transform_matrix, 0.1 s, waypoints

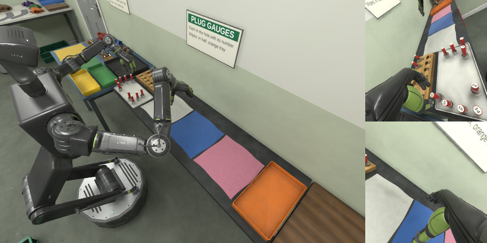R 554 -212 178, 0 0 -100, 100 0 0, 96, tips 15 -12 123, 21 106 124, 4 106 125, -13 107 122, -28 104 102. L 518 317 108, 0 0 -100, -54 84 0, 27, tips 15 -26 125, 24 -68 125, 6 -68 125, -10 -40 66, -22 -39 59. Base. Camera 123 -766 794, 41 51 -75, 77 -64 -1
right matrix: -0.001 1.000 -0.002 0.554 1.000 0.001 -0.001 -0.212 -0.001 -0.002 -1.000 0.178; gripper: 0.096; thumb: 0.015 -0.012 0.123; index: 0.021 0.106 0.124; middle: 0.004 0.106 0.125; ring: -0.013 0.107 0.122; little: -0.028 0.104 0.102
left matrix: -0.844 -0.536 0.001 0.518 -0.536 0.844 0.000 0.317 -0.001 -0.001 -1.000 0.108; gripper: 0.027; thumb: 0.015 -0.026 0.125; index: 0.024 -0.068 0.125; middle: 0.006 -0.068 0.125; ring: -0.010 -0.040 0.066; little: -0.022 -0.039 0.059
base: 0.000 0.000 0.000

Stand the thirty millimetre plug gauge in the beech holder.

right matrix: -0.001 1.000 -0.001 0.555 1.000 0.001 0.000 -0.213 0.000 -0.001 -1.000 0.178
left matrix: -0.843 -0.538 -0.001 0.518 -0.538 0.843 0.001 0.318 0.000 0.001 -1.000 0.102; thumb: 0.016 -0.026 0.125; middle: 0.006 -0.067 0.125; little: -0.021 -0.039 0.059
